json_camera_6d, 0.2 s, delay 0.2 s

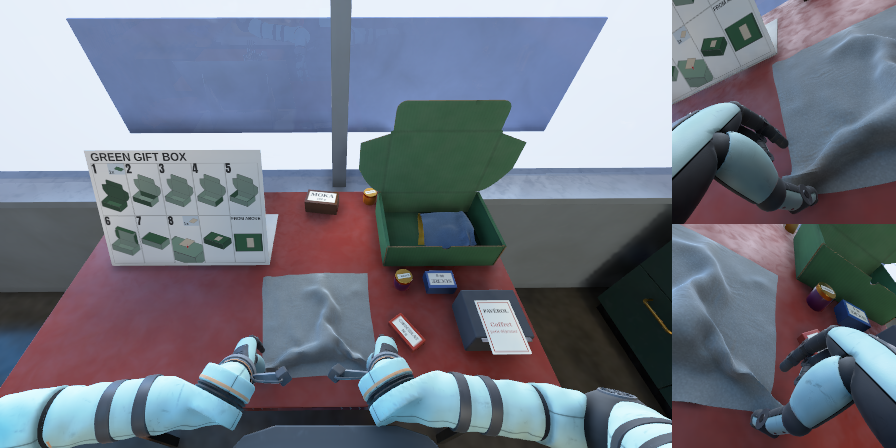R 75 281 608, -19 65 73, 43 -62 66, 31, tips 13 10 104, 13 69 105, 5 37 62. L -145 281 607, 24 63 74, 41 62 -67, 31, tips 13 -10 105, 13 -69 106, 5 -37 62. Base. Head 0 45. Camera 1470, 0 -68 -74
{"right": {"position": [0.075, 0.281, 0.608], "rotation": [-0.883, -0.438, 0.168, 0.431, -0.616, 0.659], "gripper": 0.031, "thumb": [0.013, 0.010, 0.104], "index": [0.013, 0.069, 0.105], "middle": [0.005, 0.037, 0.062]}, "left": {"position": [-0.145, 0.281, 0.607], "rotation": [0.878, -0.467, 0.108, 0.412, 0.620, -0.668], "gripper": 0.031, "thumb": [0.013, -0.010, 0.105], "index": [0.013, -0.069, 0.106], "middle": [0.005, -0.037, 0.062]}, "base": [0.000, 0.000, 0.000], "head": [-0.001, 0.786]}

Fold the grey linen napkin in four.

{"right": {"position": [0.075, 0.261, 0.602], "rotation": [-0.904, -0.401, 0.147, 0.392, -0.644, 0.657], "gripper": 0.032, "thumb": [0.013, 0.009, 0.104], "index": [0.013, 0.070, 0.105], "middle": [0.006, 0.037, 0.062]}, "left": {"position": [-0.148, 0.262, 0.600], "rotation": [0.894, -0.435, 0.107, 0.390, 0.637, -0.665], "gripper": 0.032, "thumb": [0.013, -0.009, 0.105], "index": [0.013, -0.070, 0.105], "middle": [0.005, -0.037, 0.062]}, "base": [0.000, 0.000, 0.000], "head": [-0.001, 0.785]}
